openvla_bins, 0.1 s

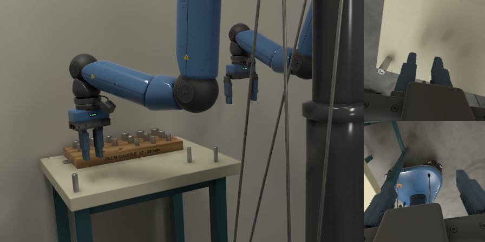R 210 -79 1492, 5 98 19, 90 -13 42, 94. L -234 87 1108, 5 98 19, 81 -15 57, 26. Base. Camera 358, -5 -98 -19

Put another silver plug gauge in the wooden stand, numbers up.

128 128 128 128 128 128 255 122 131 113 129 130 128 70 128 128 128
